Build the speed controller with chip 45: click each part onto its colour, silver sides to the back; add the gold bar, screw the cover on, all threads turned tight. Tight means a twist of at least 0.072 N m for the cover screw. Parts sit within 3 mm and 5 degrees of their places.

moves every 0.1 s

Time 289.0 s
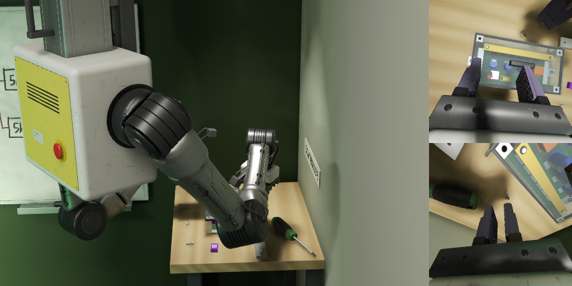C520 R527700683499600509415495552015e513675601 L496693703571571502502501400057e410695651

R489501504490492499500 L499500501
R495500501
hold
hold
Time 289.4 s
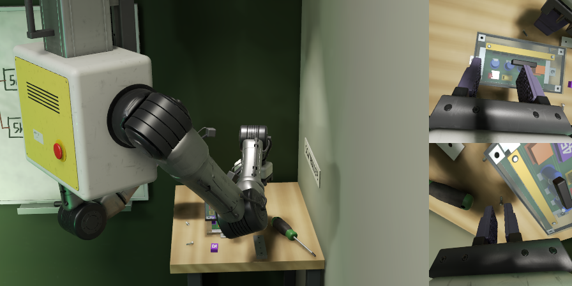C520 R524701684500600500411500546015e513672605 L496693704571571502502501400057e410695651

hold
R500501500500502500500
R500502500500504500500
R499503500501508500500
R499504500501510500500
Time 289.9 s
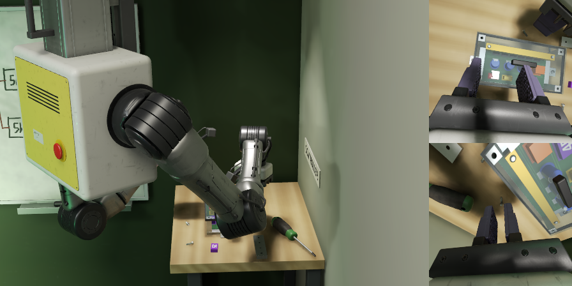C520 R524701684500600500414500551015e512673605 L496693704571571502502501400057e410695651

R499507501500509500500
R500511501500506500500
R500514500
R500516499500501500500
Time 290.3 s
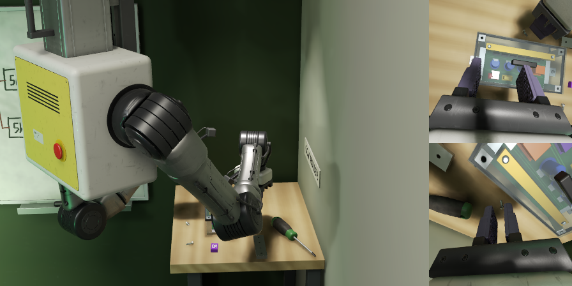C520 R523706684500600501419500559015e510674605 L496693704571571502502501400057e410695651

R500517500
R500517501
R499516501
R499516500
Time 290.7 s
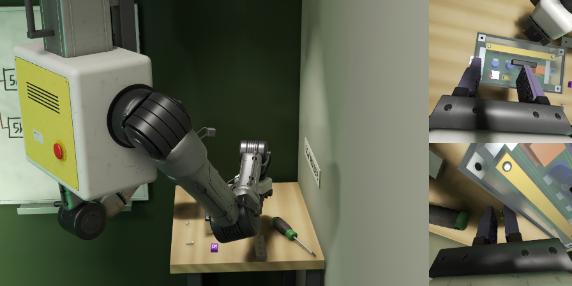C520 R523713684500600500419500559015e509675604 L496693704571571502502501400057e410695651

R500514500
R500512499
R500508500
R500506500
